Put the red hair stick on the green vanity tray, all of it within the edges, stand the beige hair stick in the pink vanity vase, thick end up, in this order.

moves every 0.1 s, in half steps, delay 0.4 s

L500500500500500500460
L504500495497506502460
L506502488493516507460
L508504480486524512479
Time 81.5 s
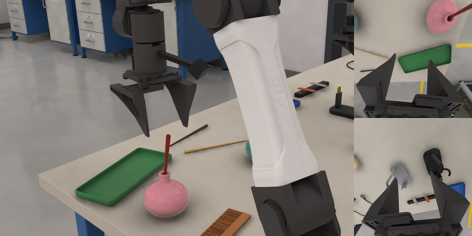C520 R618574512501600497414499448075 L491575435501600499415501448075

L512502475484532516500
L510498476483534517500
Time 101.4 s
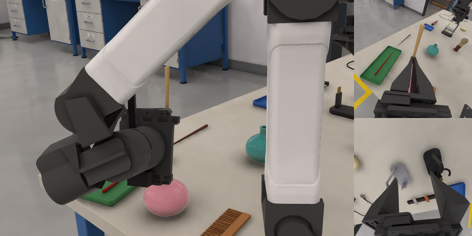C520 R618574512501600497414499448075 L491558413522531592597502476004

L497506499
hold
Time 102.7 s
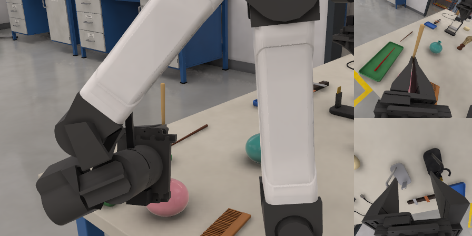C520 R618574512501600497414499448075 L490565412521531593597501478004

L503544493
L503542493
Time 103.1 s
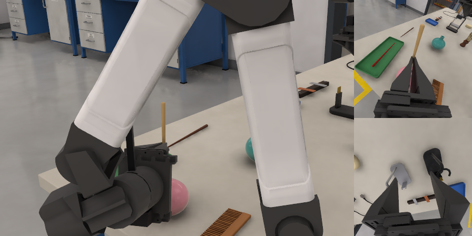C520 R618574512501600497414499448075 L490572411521531593598501478004

hold
L503510498498502501526
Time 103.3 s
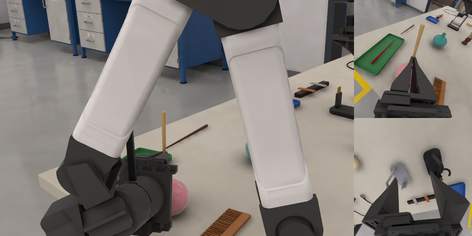C520 R618574512501600497414499448075 L490576411521531593598500478004

hold
hold
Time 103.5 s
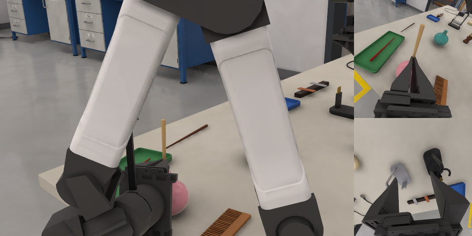C520 R618574512501600497414499448075 L490578410521531593598500478004

hold
L501506497
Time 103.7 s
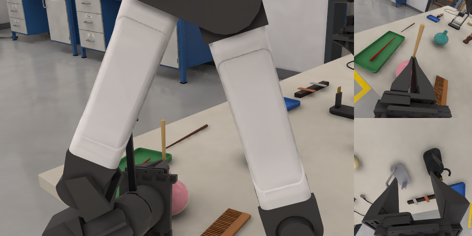C520 R618574512501600497414499448075 L490578410521531593598500478004

L495500489498500501500
L489492481
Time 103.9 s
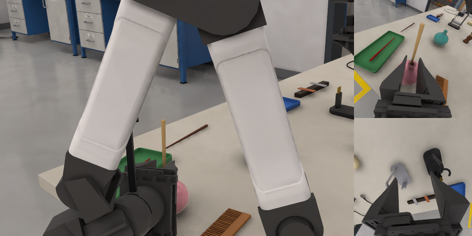C520 R618574512501600497414499448075 L490579410521530593598500478030

L485484471
L487482463
L489482456
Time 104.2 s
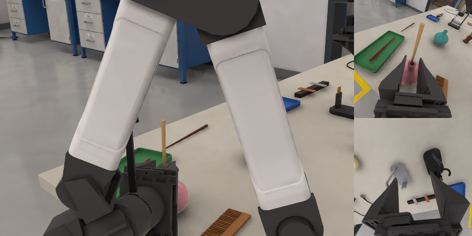C520 R618574512501600497414499448075 L490579410521531593598500478030

L490480451
L492478450
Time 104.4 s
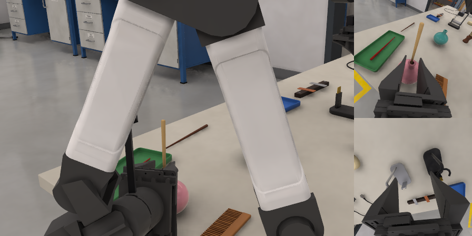C520 R618574512501600497414499448075 L489578408521531593598501478030

L493480454
L497488471
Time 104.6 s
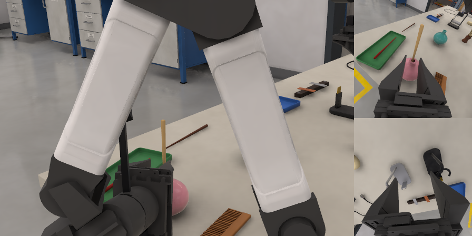C520 R618574512501600497414499448075 L487576405520531593598501478030

L498494487
hold
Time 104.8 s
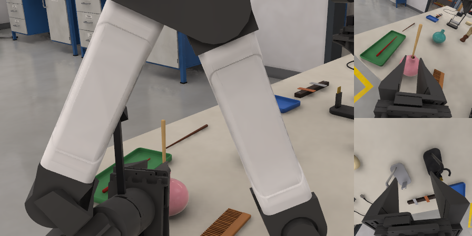C520 R618574512501600497414499448075 L487575402520531593598501478030

hold
hold
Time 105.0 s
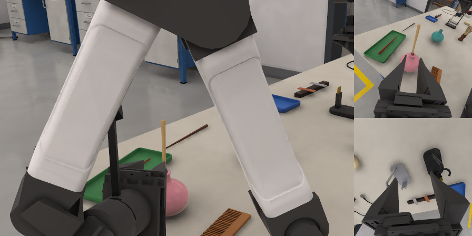C520 R618574512501600497414499448075 L486572397520531593598501478030

hold
hold
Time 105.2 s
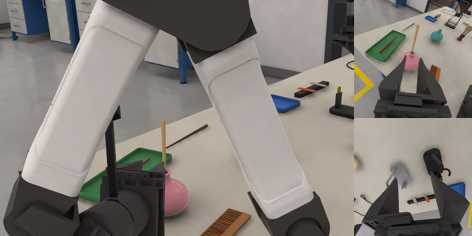C520 R618574512501600497414499448075 L486572396520531593598501478030

hold
hold
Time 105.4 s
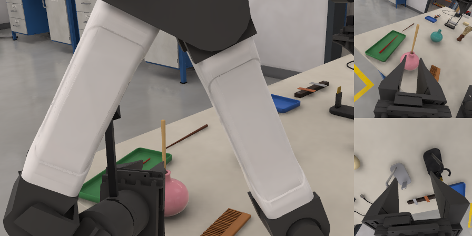C520 R618574512501600497414499448075 L486572396520531593598501478030

hold
hold
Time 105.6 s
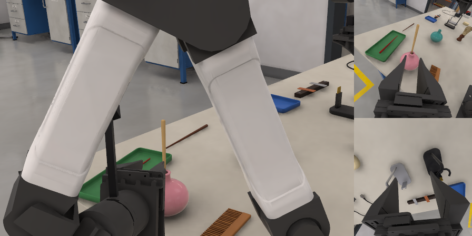C520 R618574512501600497414499448075 L486572396520531593598501478030

hold
hold
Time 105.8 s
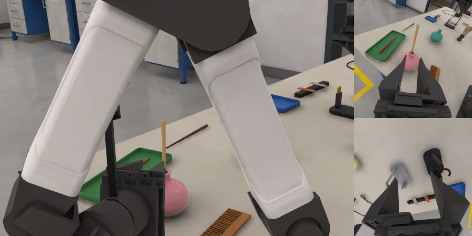C520 R618574512501600497414499448075 L486572396520531593598501478030

hold
hold
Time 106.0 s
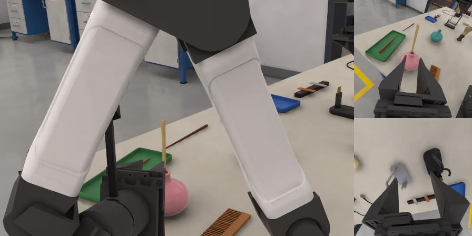C520 R618574512501600497414499448075 L486572396520531593598501478030

done
